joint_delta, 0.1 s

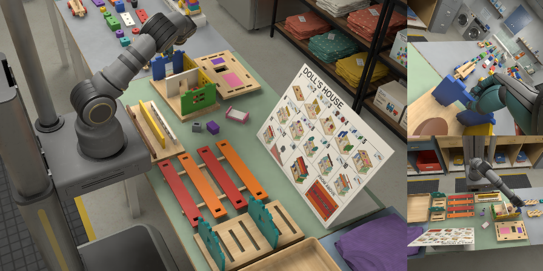R joints -5 53 41 84 7 34 -71, 431 370 110, -2 4 -100, -7 100 4, 5, tips 12 30 105, 20 48 106, 5 48 106. Torso joints 578. Base. Camera -93 -981 1103, 32 64 -70, 90 -45 0

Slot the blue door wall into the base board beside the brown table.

R500506499499499496496495t501507498i499496499m501497499 B500500500
